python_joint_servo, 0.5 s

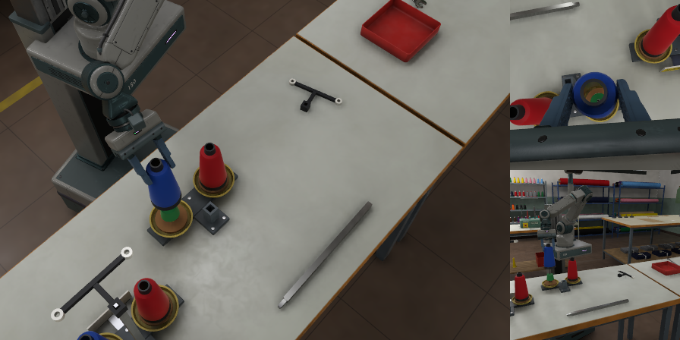R joints -15 42 -82 122 91 58 85, 457 -334 262, 56 -19 -81, -33 -94 0, 51. Torso joints 537. Base. Camera 911 -770 1264, -23 46 -86, 89 46 0
arm.servo_j([-0.259, 0.734, -1.431, 2.131, 1.585, 1.014, 1.477])
arm.gripper.move(0.051)
torso.move(0.537)
base.move(0.000, 0.000, 0.000)

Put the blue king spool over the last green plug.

arm.servo_j([-0.207, 0.785, -1.347, 2.164, 1.693, 1.001, 1.391])
arm.gripper.move(0.041)
